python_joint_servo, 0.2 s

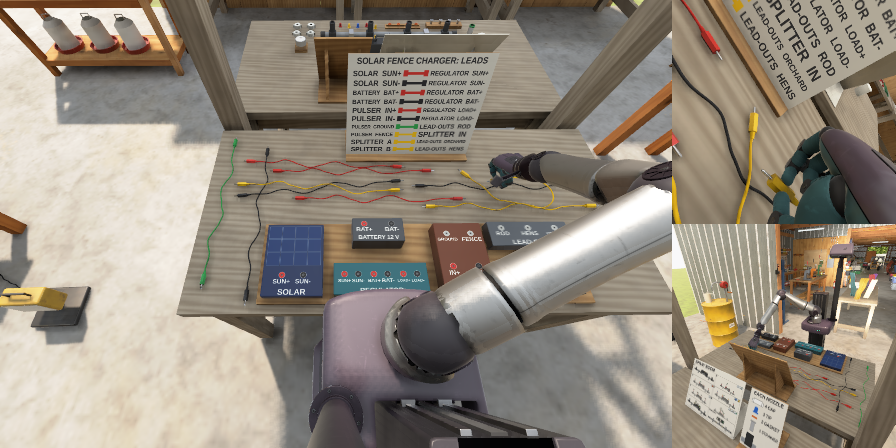R joints 64 64 33 81 -4 12 -71, 559 -373 906, 4 -25 -97, 97 24 -2, 1, tips 18 34 107, 19 55 107, 6 45 63, -10 43 56, -22 41 51. Torso joints 776. Base. Head 0 62. Camera 6 151 1643, 47 0 -88, 0 -100 0
arm.servo_j([1.125, 1.108, 0.579, 1.417, -0.064, 0.215, -1.239])
arm.gripper.move(0.001)
arm.move_thumb(0.018, 0.034, 0.107)
arm.move_index(0.019, 0.055, 0.107)
arm.move_middle(0.006, 0.045, 0.063)
arm.move_ring(-0.010, 0.043, 0.056)
arm.move_little(-0.022, 0.041, 0.051)
torso.move(0.776)
base.move(0.000, 0.000, 0.000)
head.move(-0.001, 1.081)

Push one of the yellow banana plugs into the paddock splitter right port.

arm.servo_j([1.021, 1.267, 0.568, 1.130, 0.043, 0.458, -1.151])
arm.gripper.move(0.000)
arm.move_thumb(0.021, 0.057, 0.094)
arm.move_index(0.024, 0.033, 0.087)
arm.move_middle(0.006, 0.044, 0.063)
arm.move_ring(-0.011, 0.043, 0.056)
